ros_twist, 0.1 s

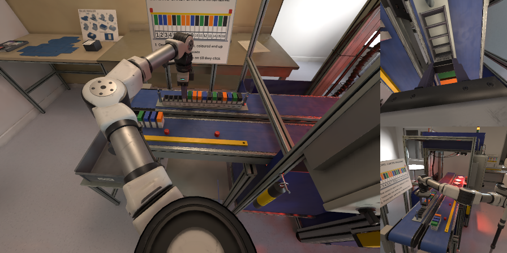R 841 83 970, 0 1 -100, 100 1 0, 43. Base. Camera 249 7 1394, 66 5 -75, 8 -100 0

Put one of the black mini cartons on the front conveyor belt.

twist: {linear: {x: -0.012, y: 0.001, z: 0.125}, angular: {x: 0.00, y: 0.00, z: 0.00}}
gripper: {position: 0.037}
cmd_vel: {linear: {x: 0.000, y: 0.000}, angular: {z: 0.00}}
